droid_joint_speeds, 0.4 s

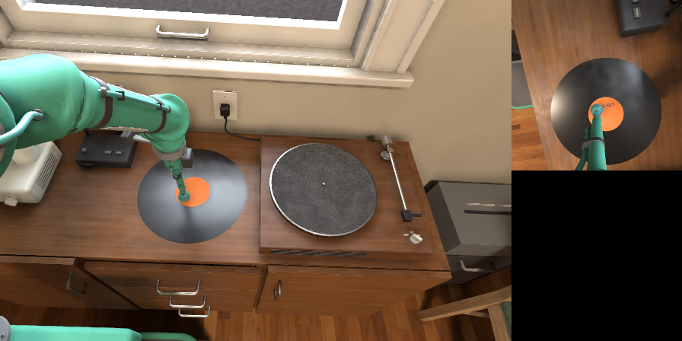R joints -75 27 27 85 -12 47 63, 204 533 11, 0 -1 -100, 0 100 -1, 0. Torso joints 493. Camera 370 132 753, 3 56 -83, 100 2 5

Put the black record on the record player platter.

[0.00, 0.04, 0.02, -0.02, 0.01, -0.05, 0.01, 1.00, 0.000]
